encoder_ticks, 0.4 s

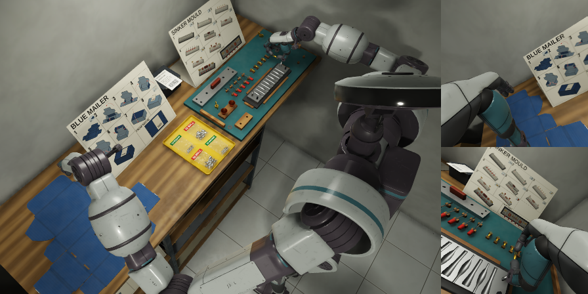R joints -16 62 22 101 59 -54 9, 516 -668 91, 2 0 -100, 99 -12 2, 11, tips 24 35 133, 26 79 136, 9 55 82. L joints 46 43 -17 102 41 -89 21, 728 371 264, 0 0 -100, -100 0 0, 119, tips 21 13 152, 30 -130 154, 6 -130 154. Torso joints 568. Base. Camera 91 633 1342, 26 -47 -84, -86 -52 3
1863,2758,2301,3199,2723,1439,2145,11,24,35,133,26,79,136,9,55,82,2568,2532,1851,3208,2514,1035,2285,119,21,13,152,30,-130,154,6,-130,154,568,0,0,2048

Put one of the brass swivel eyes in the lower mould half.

1799,2707,2340,3263,2679,1434,2165,0,25,38,132,27,76,134,9,55,81,2569,2532,1849,3207,2513,1034,2285,119,21,13,152,30,-130,154,6,-130,154,568,0,0,2048
